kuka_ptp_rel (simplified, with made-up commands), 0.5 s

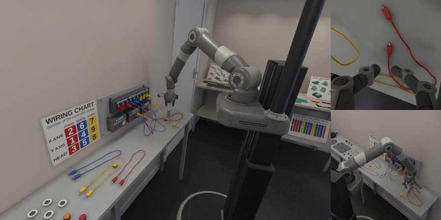R joints 42 58 0 90 -9 37 28, 497 -396 913, 0 0 -100, 16 -99 0, 21, tips 0 -24 176, 30 122 159, 0 21 178, -30 125 157. Torso joints 948. Base. Camera 250 907 1523, 19 -89 -41, -97 -23 6

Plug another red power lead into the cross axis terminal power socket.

PTP_REL {A1 -1.20, A2 7.55, A3 -0.43, A4 -6.95, A5 0.85, A6 -0.93, A7 1.33}
GRIP(20.8)
